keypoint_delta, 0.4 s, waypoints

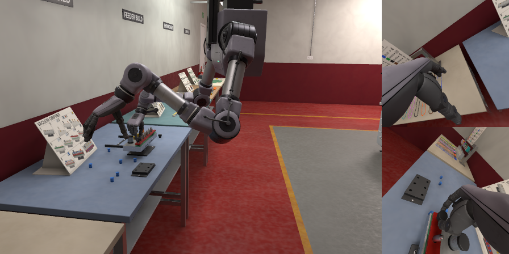R -291 490 1700, 0 100 0, -44 0 -90, 10, tips 15 29 124, 22 63 125, 5 45 63, -12 43 56, -28 40 51. L -267 279 991, 0 100 0, 100 0 10, 96, tips 15 12 123, 26 -105 124, 5 -106 125, -16 -106 122, -40 -102 103. Base. Camera 615, 0 24 97, 100 -1 0

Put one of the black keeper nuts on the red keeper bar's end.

R502501501507500480494501523t504518495i498479492m500500500r500500500l500499500 L500500500i500500500m500500500 B500500500
